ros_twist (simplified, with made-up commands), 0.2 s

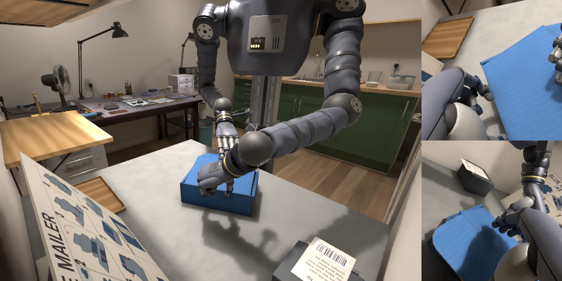R 302 -57 99, 32 14 -94, 86 38 35, 96, tips 17 -17 121, 21 105 124, 4 105 125, -12 106 122, -28 103 103. L 456 -69 75, -31 -1 -95, -3 100 0, 34, tips 14 -13 124, 15 -81 125, 6 -44 74, -9 -40 66, -21 -38 59. Base. Camera 932 78 440, -87 -30 -39, -32 95 0

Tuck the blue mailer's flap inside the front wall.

right_twist: {linear: {x: 0.037, y: -0.002, z: 0.014}, angular: {x: 0.04, y: -0.15, z: 0.00}}
right_gripper: {position: 0.093}
right_thumb: {thumb_x: -0.003, thumb_y: 0.012, thumb_z: 0.002}
right_index: {index_x: 0.000, index_y: 0.000, index_z: 0.000}
right_middle: {middle_x: 0.000, middle_y: 0.000, middle_z: 0.000}
right_ring: {ring_x: 0.000, ring_y: 0.000, ring_z: 0.000}
right_little: {little_x: 0.000, little_y: 0.000, little_z: 0.000}
left_twist: {linear: {x: 0.000, y: 0.000, z: -0.002}, angular: {x: 0.00, y: 0.00, z: 0.00}}
left_gripper: {position: 0.034}
left_thumb: {thumb_x: 0.000, thumb_y: 0.000, thumb_z: 0.000}
left_index: {index_x: 0.000, index_y: 0.000, index_z: 0.000}
left_middle: {middle_x: 0.000, middle_y: 0.000, middle_z: 0.000}
left_ring: {ring_x: 0.000, ring_y: 0.000, ring_z: 0.000}
left_little: {little_x: 0.000, little_y: 0.000, little_z: 0.000}
cmd_vel: {linear: {x: 0.000, y: 0.000}, angular: {z: 0.00}}
